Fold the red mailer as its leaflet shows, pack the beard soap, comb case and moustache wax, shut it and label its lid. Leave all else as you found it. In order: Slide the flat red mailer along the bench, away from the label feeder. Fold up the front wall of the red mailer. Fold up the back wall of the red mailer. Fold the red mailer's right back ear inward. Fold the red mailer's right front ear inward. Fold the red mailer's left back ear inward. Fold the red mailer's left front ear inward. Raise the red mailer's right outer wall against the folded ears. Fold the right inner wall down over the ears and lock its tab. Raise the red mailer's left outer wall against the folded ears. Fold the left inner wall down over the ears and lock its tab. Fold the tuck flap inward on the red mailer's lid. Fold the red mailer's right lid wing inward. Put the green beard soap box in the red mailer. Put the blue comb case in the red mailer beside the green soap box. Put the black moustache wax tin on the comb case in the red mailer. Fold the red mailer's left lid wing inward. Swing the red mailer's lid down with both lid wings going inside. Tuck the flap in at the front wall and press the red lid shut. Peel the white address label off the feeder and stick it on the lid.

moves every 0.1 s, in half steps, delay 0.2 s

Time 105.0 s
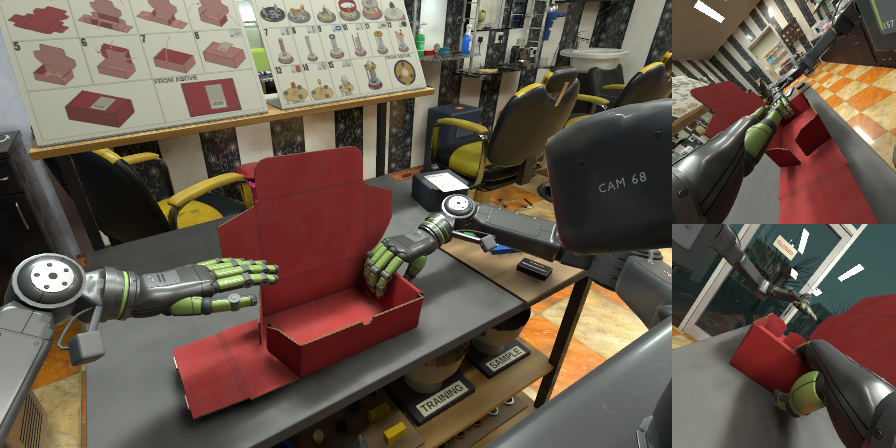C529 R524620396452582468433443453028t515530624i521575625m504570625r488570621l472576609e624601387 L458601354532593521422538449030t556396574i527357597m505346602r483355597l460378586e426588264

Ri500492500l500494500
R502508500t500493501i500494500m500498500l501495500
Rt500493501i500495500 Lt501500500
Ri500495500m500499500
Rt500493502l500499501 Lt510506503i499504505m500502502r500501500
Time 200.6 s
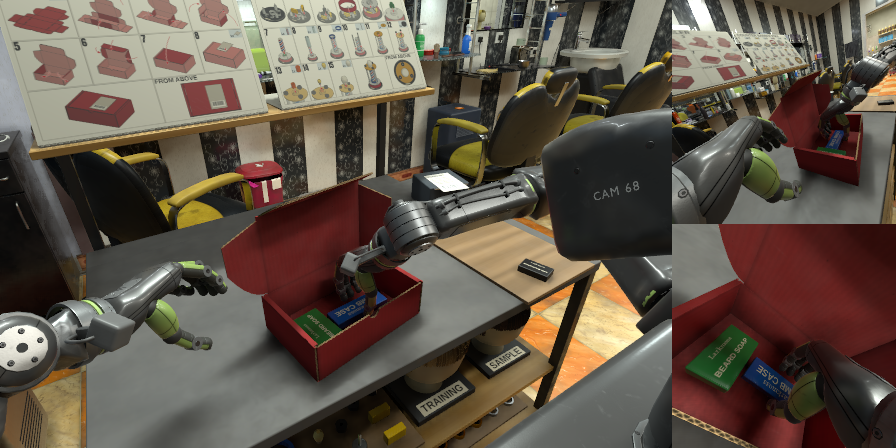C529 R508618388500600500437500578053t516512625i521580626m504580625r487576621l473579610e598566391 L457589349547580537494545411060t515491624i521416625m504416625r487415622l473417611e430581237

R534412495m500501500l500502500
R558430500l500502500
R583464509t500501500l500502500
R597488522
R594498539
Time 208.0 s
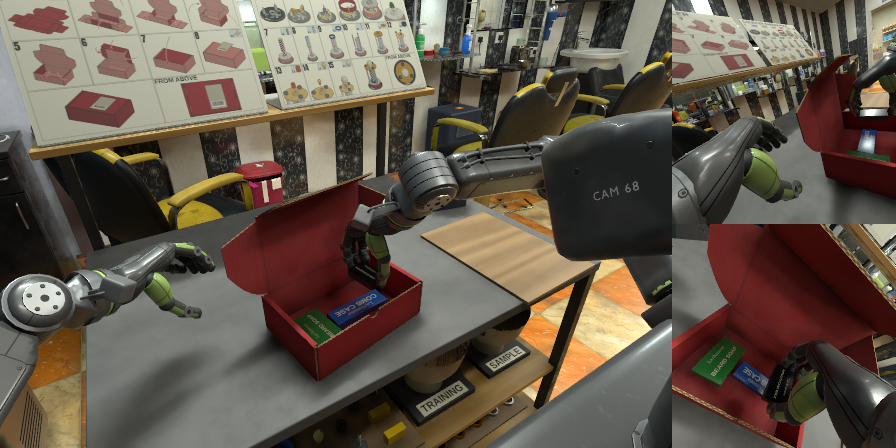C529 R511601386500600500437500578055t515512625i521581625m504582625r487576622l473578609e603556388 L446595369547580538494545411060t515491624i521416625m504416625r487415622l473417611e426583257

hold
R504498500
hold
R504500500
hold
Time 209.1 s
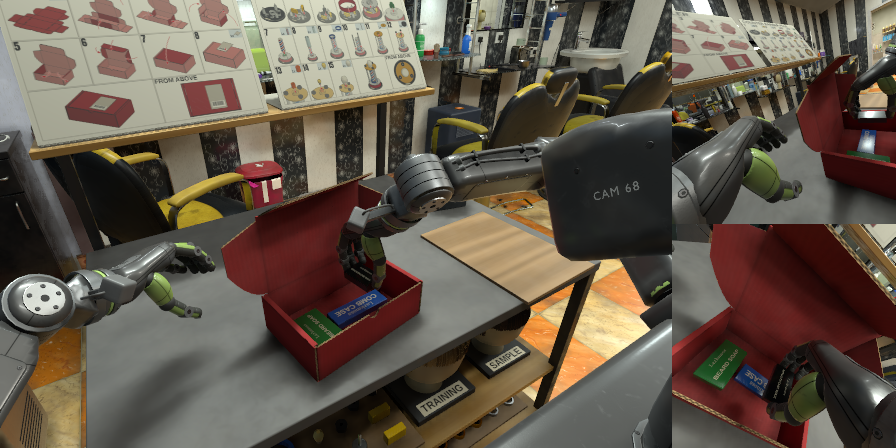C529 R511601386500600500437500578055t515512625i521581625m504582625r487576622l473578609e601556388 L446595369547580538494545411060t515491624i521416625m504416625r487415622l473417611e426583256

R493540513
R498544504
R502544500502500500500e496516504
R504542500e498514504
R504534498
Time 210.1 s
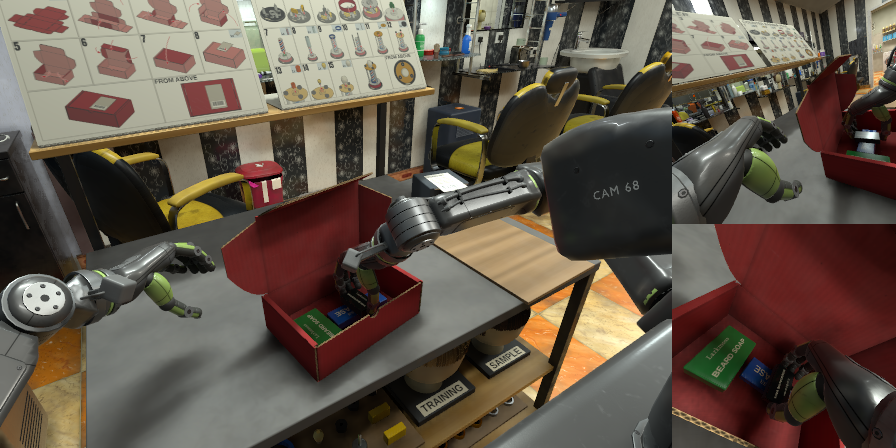C529 R509617389500600501437499578055t515512624i521581625m504582625r487576622l473578609e599564390 L446595369547580538494545411060t515491624i521416625m504416625r487415622l473417611e426583256

L506498501
R504508500 L527498507
R504512500 L549498509
R504512500 L551498491
L541498470
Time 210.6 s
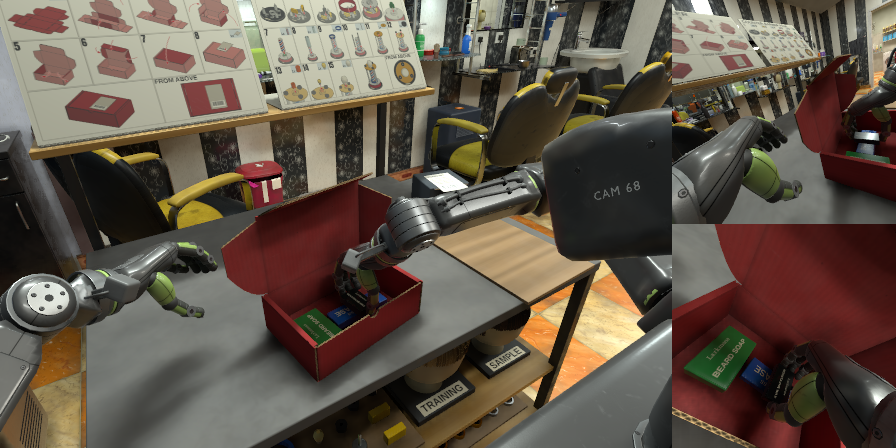C529 R508618389500600501437499578055t516512624i521581625m504582625r487576622l473578609e599564390 L448595370547580538494545411060t515491624i521416625m504416625r487415622l473417611e426583257

L534502460
L538506462
L543508467
L547508473
L553504487
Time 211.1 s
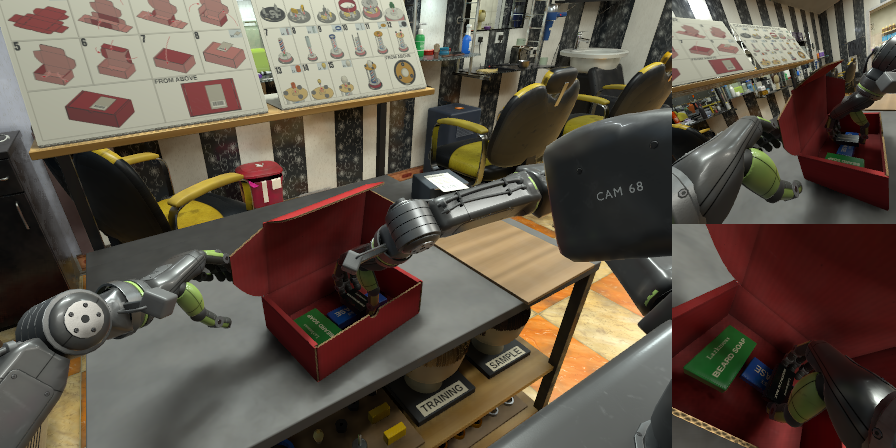C529 R508618389499600501437499578055t516512624i521581625m504582625r487576622l473578609e599564391 L460595363546580538495546411061t515491624i520415625m504416625r487415622l473417611e427582250

Re496504500 L555500502i502500500e499488512
Rt500514499i500492500 L551492523
L542486536498500500500
L531484545
L516486543i502498501
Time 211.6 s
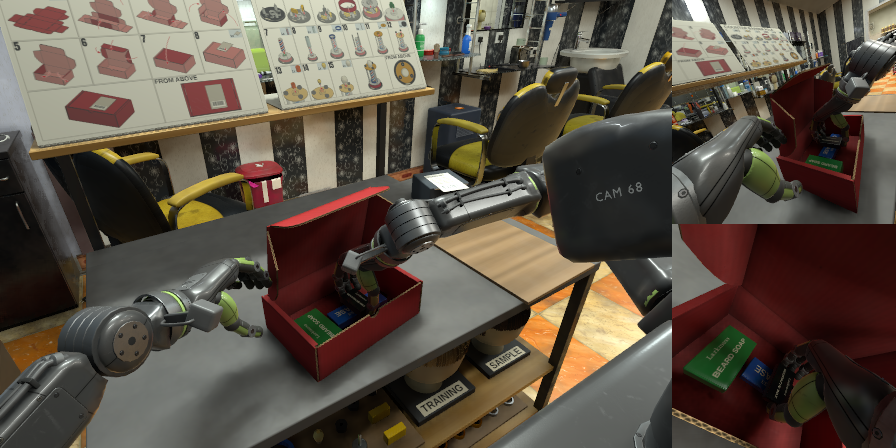C529 R508618389500600501437499578055t516512624i521581625m504582625r487576622l473578609e599564391 L472596362546580538495545411060t515491624i520417625m504416625r487415622l473417611e427580250

L487490507i502497501m500499500
R504508498 L457494470
R504502496 L432498461i500498500
R504498496 L427498471
R504498498 L454498487502502500500i498500500
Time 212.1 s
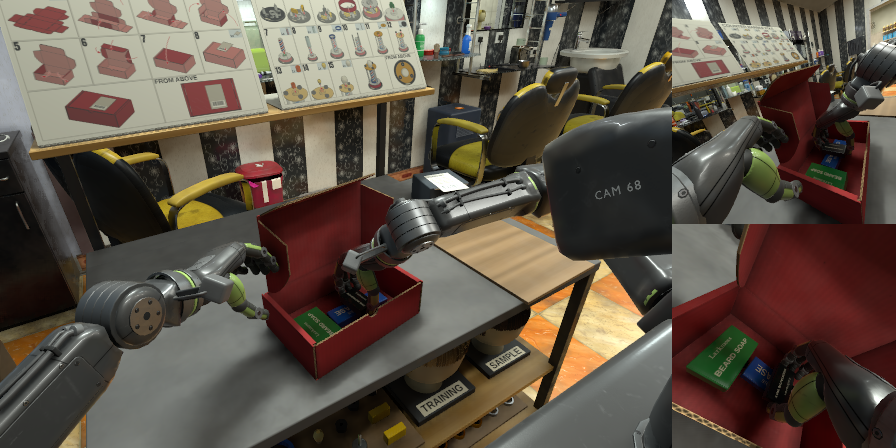C529 R508618389499600501437499578055t515512624i522582625m504582625r487576622l473578609e599564391 L472594367546580537495545411060t515491624i523416626m504416625r487415622l473417611e426580254

R504498500 L485498495
L502498500
Li500501499
hold
hold
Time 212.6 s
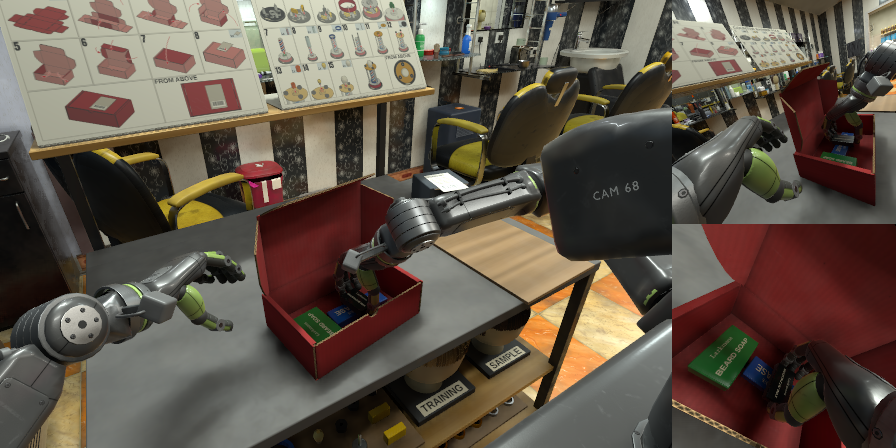C529 R509618389500600500437500578055t515512624i522582625m504582625r487576622l473578609e599564390 L460594361547580538495545411061t515491624i521415626m504416625r487415622l473417611e427582249

R502496500t500506500i500496500m500497500 L500484516500502502500
R502492500t501500500i500499500m500499500 L498472534502506504500
R502490500t500498500i500502500m500502500r500502500l500502500 L496468541504508504500
R502488500t500496500i500504500m500505500r500505500l500505500 L496468539506508503500e501490546
R502478498t500494500i500507500m500507500r500512500l500511500 L496466539506508503500
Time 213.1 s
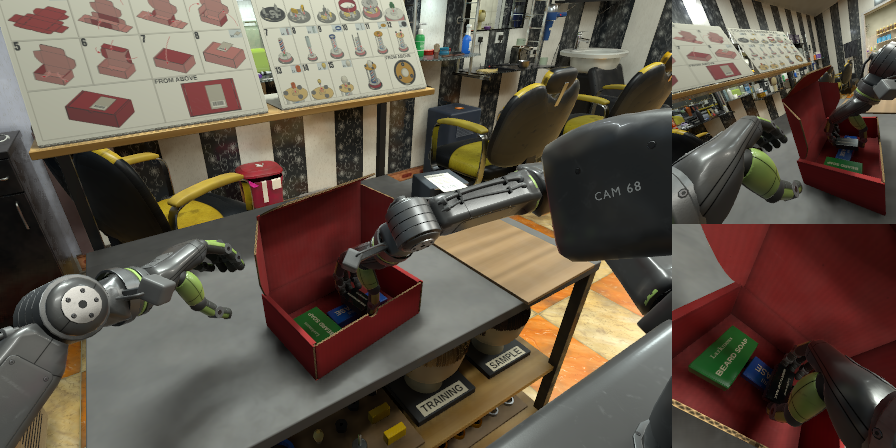C529 R509617389500600500437500578057t516511624i522582625m504583625r487576622l473578609e599564390 L459591366547580537491546412060t515491624i521416625m504416625r487415622l473417611e426582253

R504462498i500505500m500504500l500508500 L498468538504506504500
R510432495t500497500i499502500m500501500 L498468538504506504500
R521410490l500502499e519456486 L500470538505508506500
R553426488t500501500l500502500e553466487 L512476539504506504500
R586458491l500502500e581488488 L524482538
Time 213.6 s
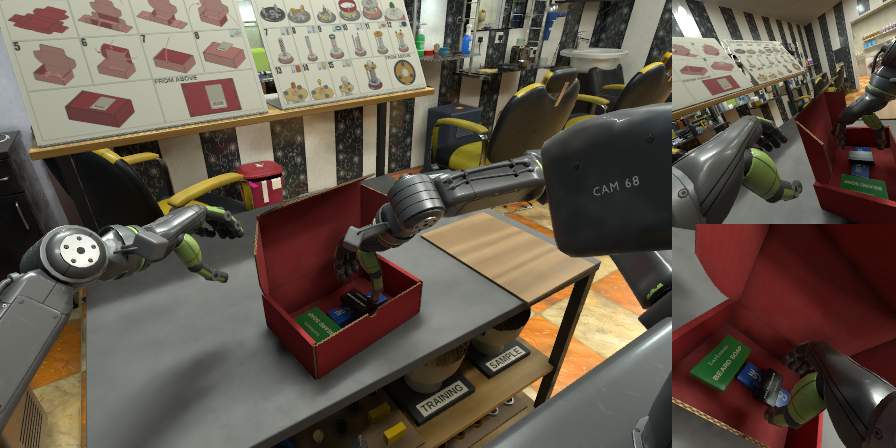C529 R510606388500600500437500578068t515505624i521588625m504588625r487588622l473588609e600560390 L457583377547580537483550415060t515491624i521416625m504416625r487415622l473417611e426579266

R602482512498500500500e599510488 L534488535502500502500
R602494534e603524485 L537494530
R596500550e598530480 L524498518500500500500
R587500559e588532477
R577496564500494502500e580534474
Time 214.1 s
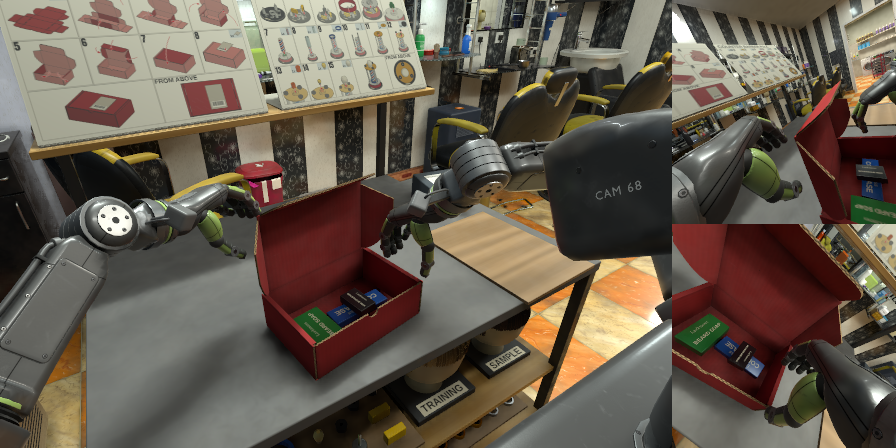C529 R533598392500600500437500578067t515506624i521588625m504588625r487588622l473590609e622558386 L464580387546580538480551416060t515491624i521416625m504416625r487415622l473417611e428578277

R561490564499488506500e568528473
R527484551499480512500e541526484 L502498498
R494480535500474518500e514522497
R472478525498470520500e502512502
R468476523498468520500e493510507
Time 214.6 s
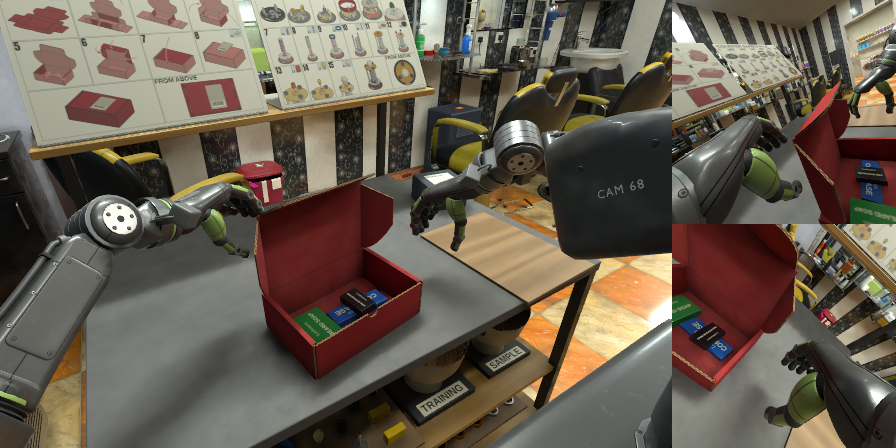C529 R547596408493600499428496570067t515506624i521588625m504588625r487588622l473589609e641566380 L464580387547580538481551416060t515491624i521416625m504416625r487415622l473417611e428577278

R468476521498468520500
R468478519498470520500
R468478521498470520500
R468476521498468522500
R466478522498468522500
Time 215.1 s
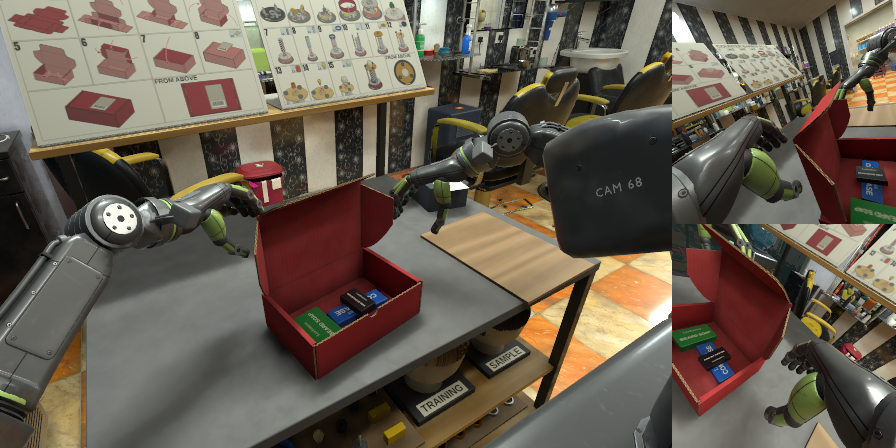C529 R538591414477597492414484549067t515506624i521588625m504588625r487588622l473589609e639570382 L464580387547580538481551416060t515491624i521416625m504416625r487415622l473417611e428577278

R466478522498470520500
R468478521500470520500
R468478521500468520500
R466478522498468520500
R466480522498470520500
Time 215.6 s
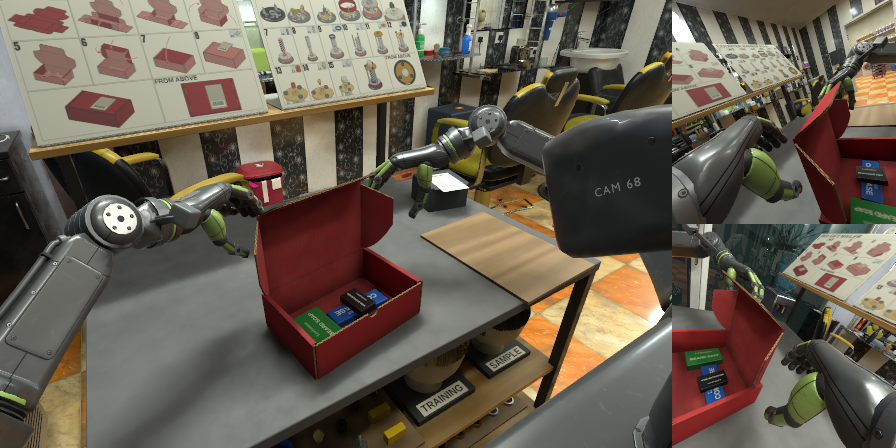C529 R527584420462590479408466520067t515506624i521588625m504588625r487588622l473589609e628575388 L464580387547580538481551416060t515491624i521416625m504416625r487415622l473417611e428577278

R462480520498470520500
R455478515498470518500
R437484490499476514500
R425490472501486510500e432496501
R451494477e466494500
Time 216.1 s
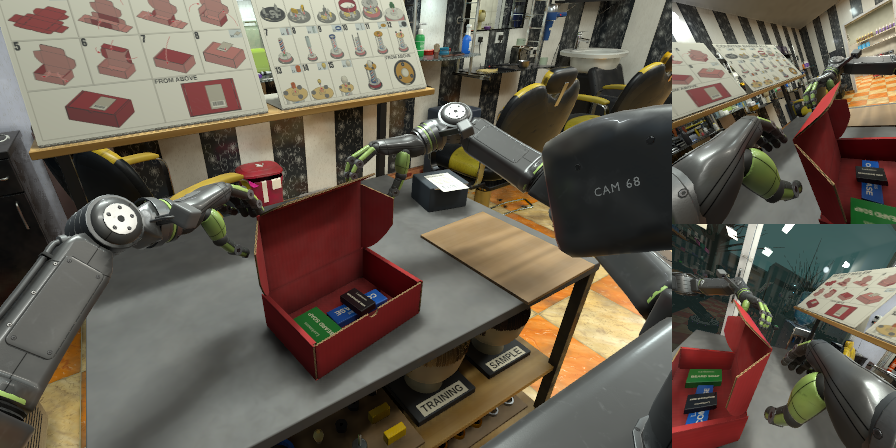C529 R515578425454581464414449495067t515506624i521588625m504588625r487588622l473589609e605577392 L464580387547580538481551416060t515491624i521416625m504416625r487415622l473417611e428577278

R485494489
R502496498
hold
hold
hold
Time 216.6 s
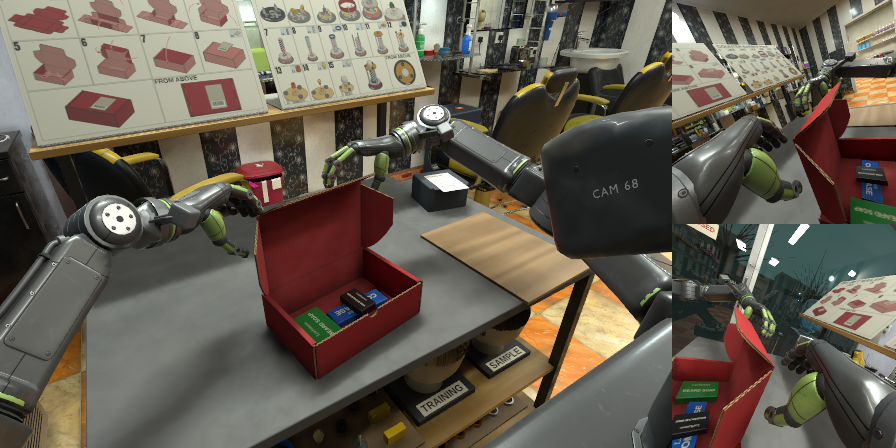C529 R507577421454580463416447491067t515506624i521588625m504588625r487588622l473589609e597576392 L464580387547580538481551416060t515491624i521416625m504416625r487415622l473417611e428577278

hold
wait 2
R510498481 L517500490500502500500
R516498464 L532502481
R522500458500502500500 L538502478500502502500
R520502456 L540500478e499490490
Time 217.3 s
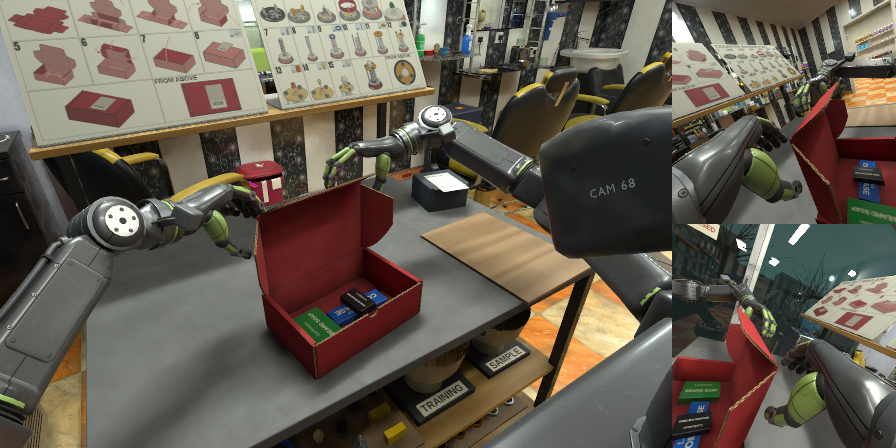C529 R507577418454580463416447491067t515506624i521588625m504588625r487588622l473589609e599577392 L466580386547580537480551416060t515491624i521416625m504416625r487415622l473417611e428577278

R514504458498502500500e544510495 L538504482500502500500e499490492
R510508457 L538510480t502499500
R516520456 L536520474t502498500
R526534455 L533532464t503497500
R528540457500500502500 L530538463
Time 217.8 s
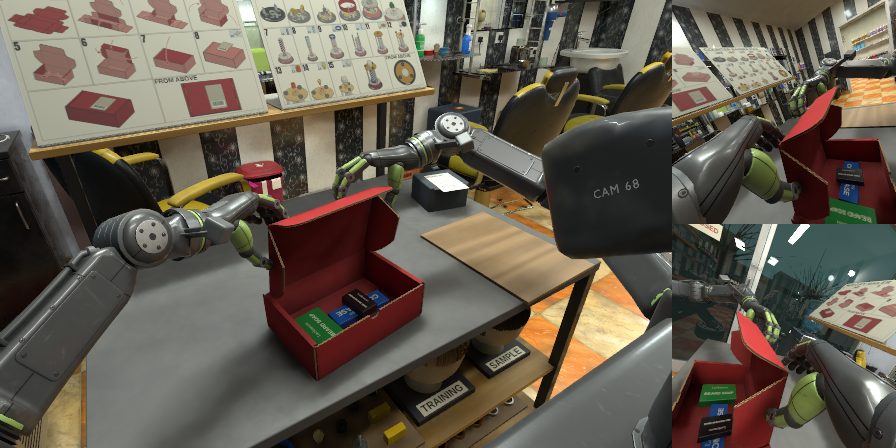C529 R512578409453580463415447493069t514504624i521588625m504588625r487588622l473589609e612580392 L475581381547580537479551416062t513493624i521416625m504416625r487415622l473417611e427576274

R526544461t503502501 L529544467
R521550468t503502501 L523548473t503498501
R522550478t503502501e537518486 L515550474
R534538500t502502500 L489538467i500501501
R546526521t501500500i500498500r500497500l500498500 L464524462
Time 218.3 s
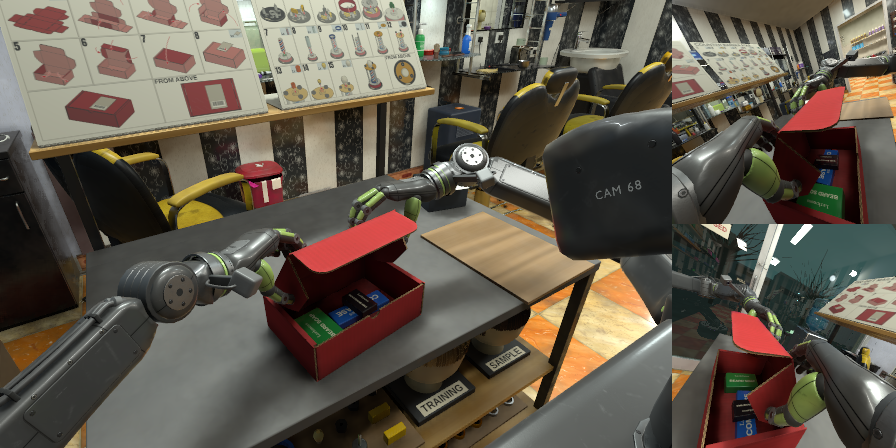C529 R519592398453580463416447493068t515506625i521589625m504588625r487588622l473589609e625588389 L483594372547580537479551417060t515490624i521415625m504416625r487415622l473417611e426579266

R533530523t499504500i500495501m500498500r500495500l500495500 L469528475t500500499
R513542513t499499500i500496501m500499500r500501500l499500500 L485540491t499501499i500505500e501514488
R501550508i500496500l499505499 L492546501i499506500e499508494
R499548506m500501500r500503500l499505499 L494546503e500510496
R500530502i500497500l500504499 L496528502t499501500e500512500
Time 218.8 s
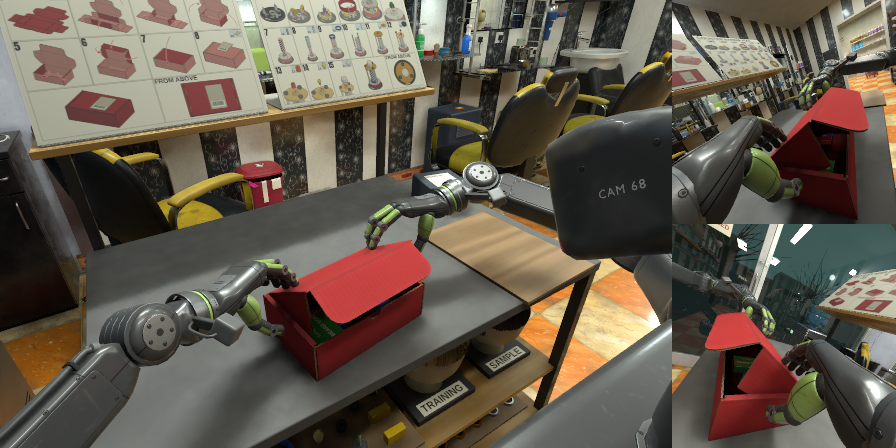C529 R526602402452580463416446493066t515508625i521590626m504587625r487586622l473584611e631592386 L478603366547580537479551417060t516490624i522414626m504416625r487415622l473416611e426584258

L500510500i500502500
R500502498i500501500 Li500499500m499503500
Rm500497500 L500502500i500498500
Lm499504500
R498494502500502498500 L500494498
